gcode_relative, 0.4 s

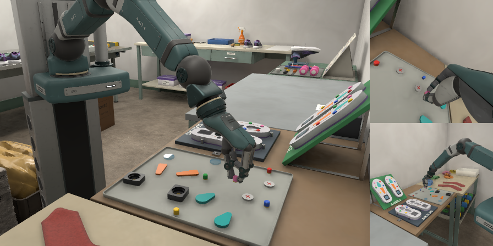R 780 94 61, 0 0 -100, 99 11 0, 0, tips 15 37 125, 16 59 126, 6 44 69. Camera 1171 -352 388, -74 58 -34, 62 79 0

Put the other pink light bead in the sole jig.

G91 G1 X-49.1 Y76.3 Z1.5 A0.1 B0.2 C6.9 S0.0
M100 (middle) 0.0 0.1 -1.5
